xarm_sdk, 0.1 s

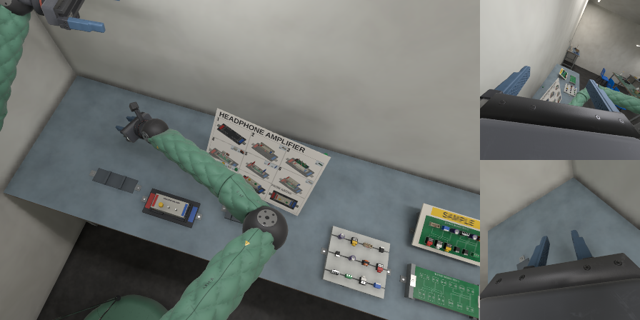R 854 114 150, 24 79 -56, 93 -35 -9, 43. L 894 25 660, 15 -99 -7, -98 -16 14, 110. Camera 374 -404 1230, 39 5 -92, 26 -96 5
right.set_servo_cartesian([853.9, 114.1, 150.1, -170.5, -55.4, 61.3])
right.set_gripper_position(336)
left.set_servo_cartesian([893.5, 24.8, 660.2, 116.8, -80.9, -17.7])
left.set_gripper_position(850)

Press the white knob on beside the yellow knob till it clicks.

right.set_servo_cartesian([866.8, 93.3, 134.1, -176.2, -50.6, 67.0])
left.set_servo_cartesian([893.6, 25.1, 660.3, 116.9, -81.0, -17.8])
